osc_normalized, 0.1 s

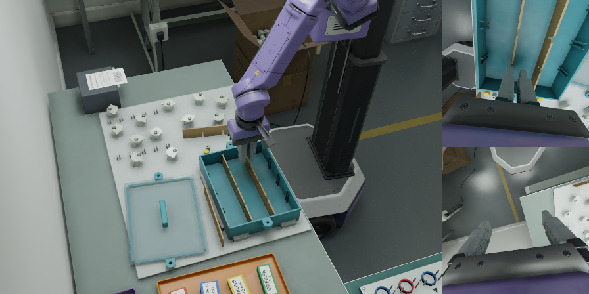R 330 -76 274, 0 0 -100, 0 100 0, 94. L 394 454 76, 0 0 -100, 99 12 0, 12. Base. Camera 646 1285 1036, -15 -67 -73, -98 20 1

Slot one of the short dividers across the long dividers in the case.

[0.000, 0.000, 0.000, 0.000, 0.000, 0.000, -1.00, 0.069, 0.128, 0.005, 0.002, -0.003, -0.004, 0.75, 0.000, 0.000, 0.000]
